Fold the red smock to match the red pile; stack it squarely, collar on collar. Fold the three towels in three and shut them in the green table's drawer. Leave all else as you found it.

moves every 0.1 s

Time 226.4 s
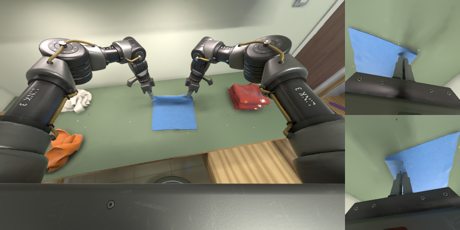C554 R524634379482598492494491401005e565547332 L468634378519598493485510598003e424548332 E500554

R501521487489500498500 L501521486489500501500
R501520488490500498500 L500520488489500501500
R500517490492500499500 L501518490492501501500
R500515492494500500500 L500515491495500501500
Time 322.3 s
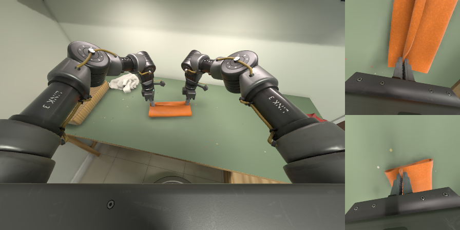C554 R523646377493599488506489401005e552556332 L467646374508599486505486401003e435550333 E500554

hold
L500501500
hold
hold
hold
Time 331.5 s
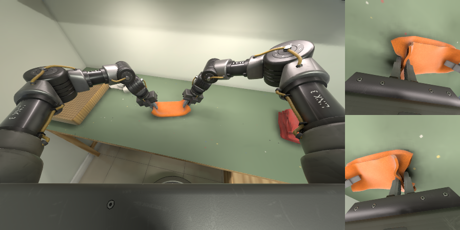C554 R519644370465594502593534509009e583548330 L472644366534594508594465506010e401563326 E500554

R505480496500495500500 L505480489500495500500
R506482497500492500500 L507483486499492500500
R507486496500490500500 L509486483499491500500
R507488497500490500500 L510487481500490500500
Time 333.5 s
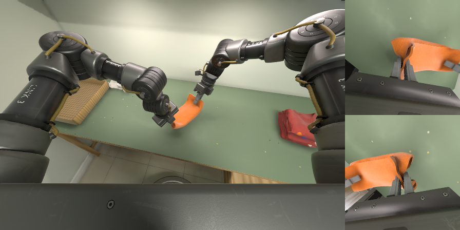C554 R533628363471594481568534565009e586533328 L498628331522594527571465562010e429542332 E500554

R505499498500493500500 L511499488e528488499
Le512493499
hold
L499500499
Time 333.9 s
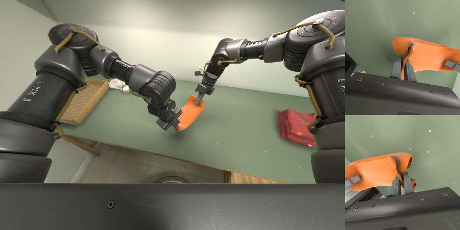C554 R534628362472594479564535568009e586533328 L501627328520594528567466566010e436539332 E500554

L500500499500499500500
hold
hold
hold
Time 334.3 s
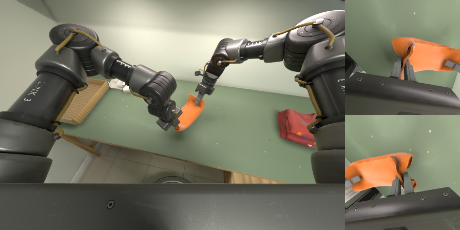C554 R534628362472594479564535568009e586533328 L501628328520594529567466566010e437539332 E500554

B500500499
B500500494
B500500486
B500500477
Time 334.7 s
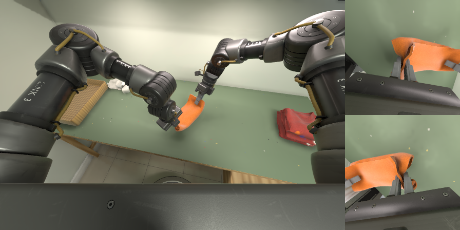C554 R535628362472594479564535568009e586533328 L502628328520594529567465566010e437539332 E500554

B500500470
R502499500 B500500464
B500500457
B500500450
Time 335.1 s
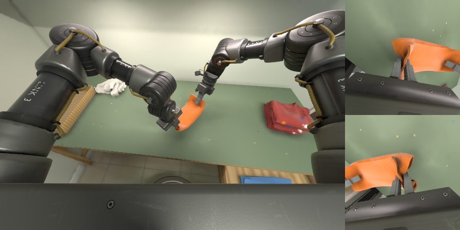C554 R535627362472594479564535568009e586533328 L501628328520594528566465566010e437539332 E500554

R501500499 B500500444
R502500499 L501500500 B500500438
B500500433
L501499499500501500500 B500500429
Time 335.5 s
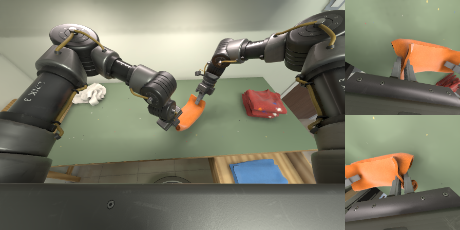C554 R535628362472594479564535569009e586533328 L502628328520594528566466567010e437539332 E500554

B500500424
B500500421
B500500419
R501500500 B500500416
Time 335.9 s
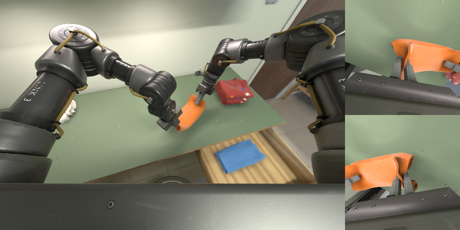C554 R535628362472594479564535569009e586533328 L502627328521594528566465566010e437539332 E500554

L500500499 B500500414
B500500414
B500500414
B500500415
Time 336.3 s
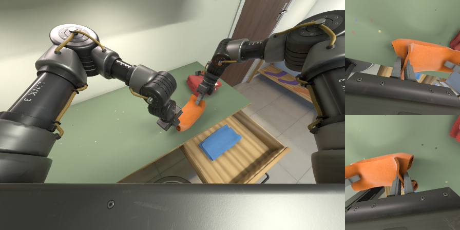C554 R535628362472594479564535569009e586533328 L502628328520594528566465566010e437540332 E500554

B500500415
B500500417
B500500419
B500500424
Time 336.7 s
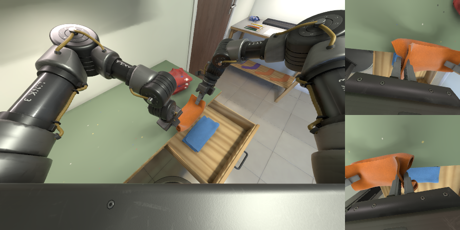C554 R535628362472594479564535569009e586533328 L502628328520594528566465566010e437540332 E500554

B500500427
R499499500 B500500433
B500500438
B500500443
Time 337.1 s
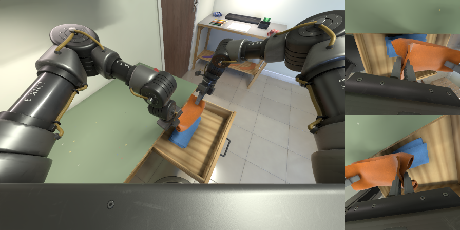C554 R535628362472594479564535569009e586533328 L502628328520594529566465566010e437540332 E500554

B500500448
B500500455
B500500461
R499500500 L498500500 B500500468
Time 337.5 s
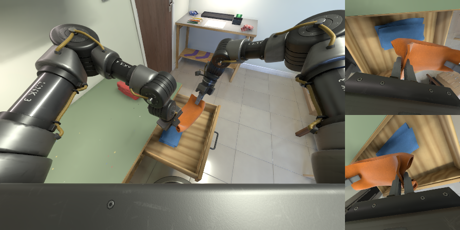C554 R535628362472594479564535569009e586533328 L502628328520594529566465566010e437540332 E500554

B500500477
B500500484
R498499501500500499500 L498499499 B500500491
hold
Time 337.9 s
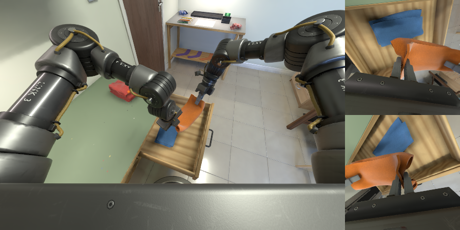C554 R535628362472594479564535569009e586533328 L501628328520594529566465566010e436540332 E500554

hold
hold
hold
hold
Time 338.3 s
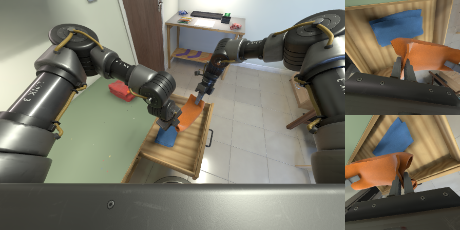C554 R534627362473594479564534569009e586533328 L501627328521594529566465566010e436539332 E500554

R501505499500496500500 L507505495500496500500
R502510499500492500500 L513510491500492500500e529499498
R503514499500490500500e492513504 L517514488500490500500e539497496
R503514499500490500500 L518514489500490501500e541497494
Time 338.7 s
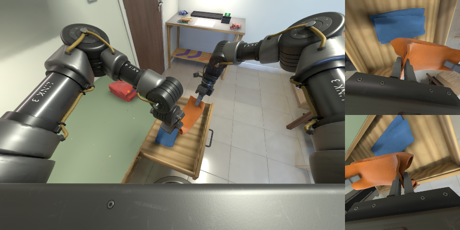C554 R535630362475594476557534574009e584535329 L505631325518594530560465572010e445539331 E500554

R503515498500490500500 L518514489500490501500
R503514498500490500500 L517514489500489500500
R502514498500489500500e492512504 L516514489500489500500
R502514499501489500500e492513503 L516514488499489500500
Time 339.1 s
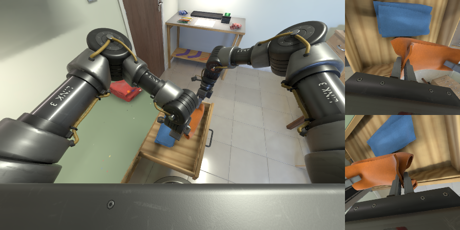C554 R536636361478594473547535581009e580539330 L512636321514594532550465579010e459542329 E500554

R503515499501489500500e490514502 L516515489499489500500
R503517498500489499500e489516504 L515517490499489500500
R502519499500492499500 L512519492500492500500
R502523499500495498500 L510523494500495499500
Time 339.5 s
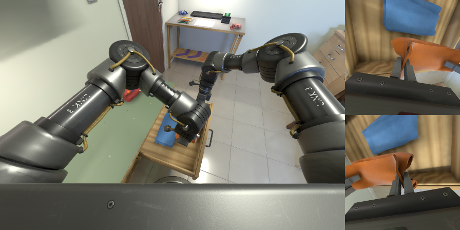C554 R537643361482594470536534587009e576546331 L518643318509594533539466585010e469548325 E500554

R503526499500496498500 L508526495499497498500
R502527499e491524502 L507527497499497498500
R503528500500497499500e490526500 L506527497499497498500e502529498
R502528500500497498500e487527499 L505529497499497498500
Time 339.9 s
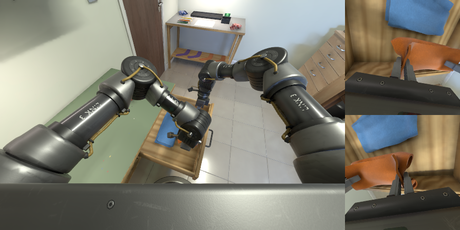C554 R538654361485594469533534588009e572555332 L521654316510594533535466587010e472558324 E500554

R502530499e487528500 L504531498
R501531499 L502531499
R501531500 L502530499e496530496
R501529500 L500529499e491535496
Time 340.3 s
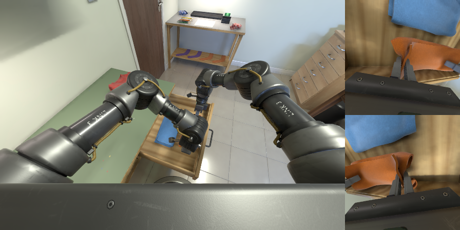C554 R539665360487594468532534588009e567565331 L522665316510594533534466588010e472568323 E500554

R499523501 L498524500e488534496
R498519501501500501500 L497519500500500500500e490525497
R497514502 L496514501
R497512501 L496512500
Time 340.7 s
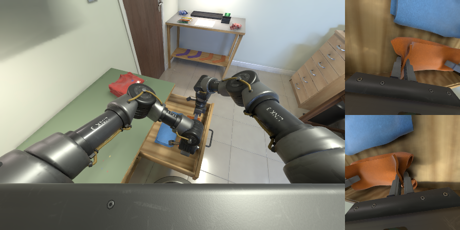C554 R538673360486594469532534588009e563572330 L522673316510594533534466588010e469579321 E500554

R496510502501499501500 L496511501500499501500
R496511501 L496511501e495513497
R496511502 L496511501e492516497
R496510502 L496510501e491516497
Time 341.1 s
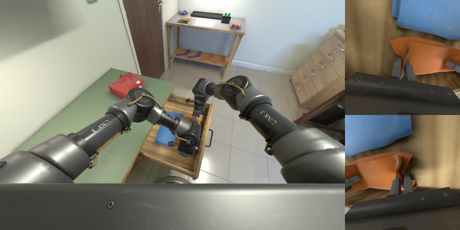C554 R537678361485594469532534589009e559576329 L520678316509594533534466588010e467583320 E500554

R498507501 L497506501500500500500
hold
hold
hold
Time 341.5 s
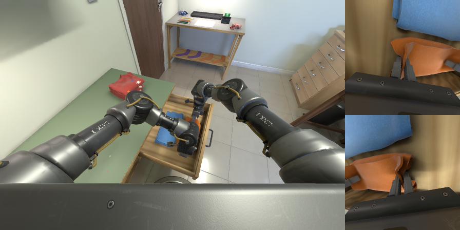C554 R536679362485594469531534589009e557578328 L520679317509594534534465587010e465585320 E500554

L499501500
R501501501500500500517 L499501499499499501516
R502501504502500499500 L498501496497499502500
R503501507505500498529 L497501494494499502528
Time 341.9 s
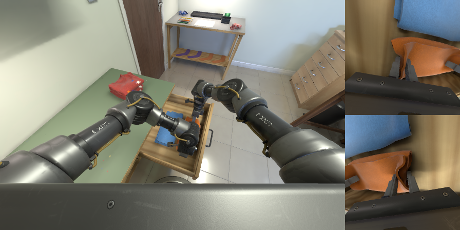C554 R536679362486595470532532589032e557578328 L519679315508595532534468588022e466585320 E500554

R503500508507501498500 L496501492492500502500
R503499509508501498512 L497499492492500503521
R503498509507500498500 L497499491494500503500
R503497509506500498500 L497497491495500502500
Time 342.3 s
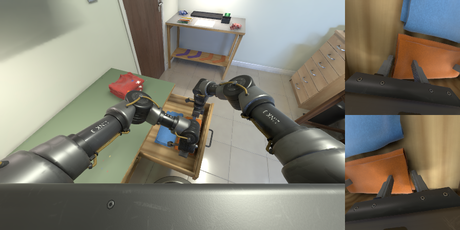C554 R538679366489597480533523592050e562575329 L518679312505597523535477591050e465585320 E500554

R504493511 L496493488
R505488514 L494488486
R506484516e490498500 L494485485
R505482514 L495483487e507483504
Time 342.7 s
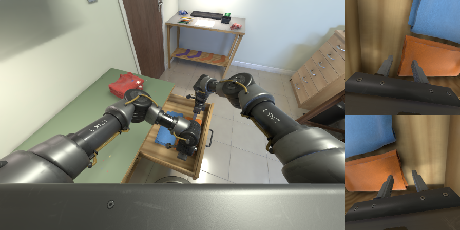C554 R540674371489598482534521592050e561573329 L516674307505598521535479591050e465584321 E500554

R504478510 L496477489e511473505
R503471507 L495470492e512463507
R501466501500504500500 L487465497500504501500e500458512
R499462496500509500500 L478463501500509501500e492450514
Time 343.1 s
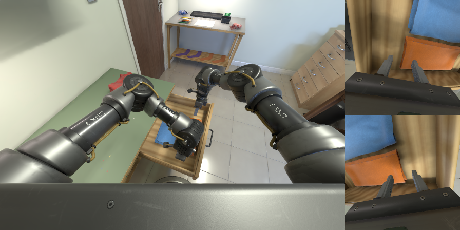C554 R540663373489598482536521591050e563566331 L512663305505598521538479590050e468571324 E500554

R498460493500512500500 L470461504500511501500e482448515
R497460492500512501500 L468461505500512501500e477452512
R497461491500512501500 L469461505500512501500
R497463492500511501500 L471464505500512501500
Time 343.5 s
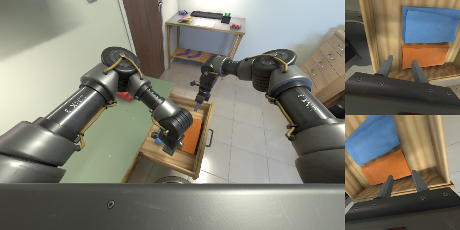C554 R540647370485598485551520584050e577554331 L500647306507598521552479583050e459552329 E500554

R498475494500507501500 L481476503500508501500
hold
R500499499500501500500
L501500501
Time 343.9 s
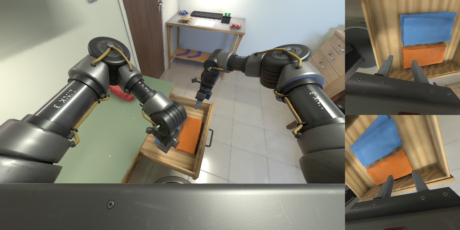C554 R539643369484598486554520581050e582551331 L497643307507598520556479580050e454546330 E500554

hold
hold
hold
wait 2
R501500499
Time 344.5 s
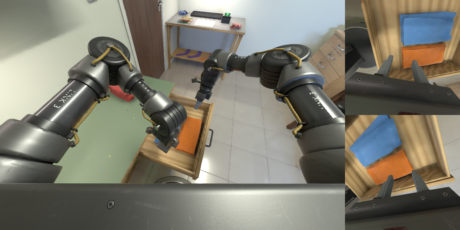C554 R539643369484598486554520581050e582551331 L497643307507598520556479580050e454546330 E500554

hold
hold
hold
R500496495501507500500 L489494511499505499500
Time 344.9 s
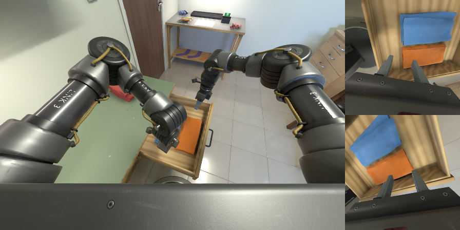C554 R539643369484598486554520581050e582551331 L497643307507598520556479580050e454546330 E500554

R499491489502514501500 L478488523499510498500
R499487485503518501500 L470484530499513497500
R499486484504518501500 L470485530499514497500
R500486484504518501500 L471485530499514497500
